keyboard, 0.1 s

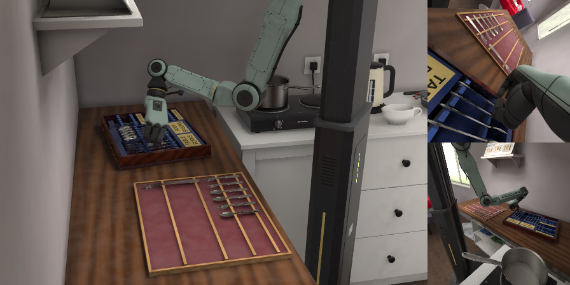R -215 738 1737, -28 96 5, 21 11 -97, 0, tips 22 42 128, 24 71 130, 8 52 89, -13 48 79. Base. Camera 813, 0 39 92, 100 0 0

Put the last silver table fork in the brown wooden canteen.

> d8 f1 s22 l1 z2
